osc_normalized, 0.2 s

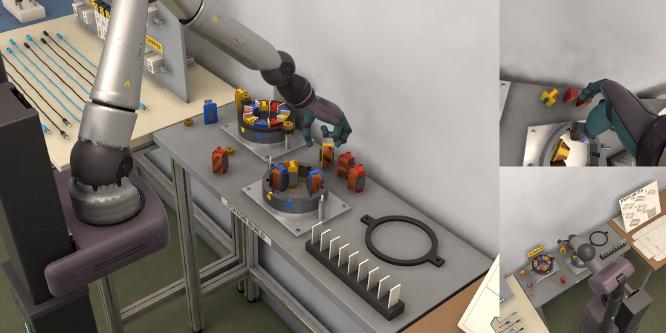R 589 -37 973, 0 1 -100, 87 -49 -1, 50, tips 15 15 124, 24 79 125, 7 79 125, -10 40 66, -22 39 60. Base. Camera -268 -969 1806, 46 67 -58, 81 -58 -2

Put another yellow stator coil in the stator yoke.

[0.181, 0.140, -0.065, -0.010, 0.006, -0.145, -0.04, 0.000, 0.000, 0.000, 0.000, 0.000, 0.000, 0.000, 0.000, 0.000, 0.000, 0.000, 0.000, 0.000, 0.000, 0.000, 0.000, 0.000, 0.000]
